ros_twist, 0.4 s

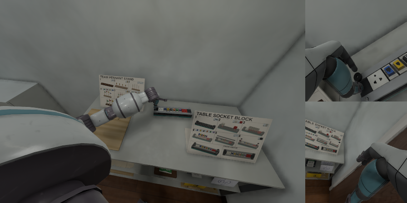R 150 -496 589, 0 0 -100, 100 0 0, 119, tips 21 -14 152, 30 130 154, 6 130 154. L 665 383 67, 2 1 -100, -89 -45 -2, 21, tips 20 -29 153, 22 -86 155, 8 -54 92. Base. Head 34 44. Camera 124 49 730, 59 40 -70, 56 -83 0

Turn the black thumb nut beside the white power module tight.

right_twist: {linear: {x: 0.000, y: 0.000, z: 0.000}, angular: {x: 0.00, y: 0.00, z: 0.00}}
right_gripper: {position: 0.119}
right_thumb: {thumb_x: 0.000, thumb_y: 0.000, thumb_z: 0.000}
right_index: {index_x: 0.000, index_y: 0.000, index_z: 0.000}
right_middle: {middle_x: 0.000, middle_y: 0.000, middle_z: 0.000}
left_twist: {linear: {x: -0.002, y: -0.003, z: 0.001}, angular: {x: -0.01, y: 0.00, z: 0.82}}
left_gripper: {position: 0.017}
left_thumb: {thumb_x: 0.007, thumb_y: -0.012, thumb_z: 0.000}
left_index: {index_x: 0.000, index_y: 0.000, index_z: 0.000}
left_middle: {middle_x: -0.001, middle_y: -0.002, middle_z: 0.003}
cmd_vel: {linear: {x: 0.000, y: 0.000}, angular: {z: -0.004}}
head: {pan: 0.00, tilt: 0.00}
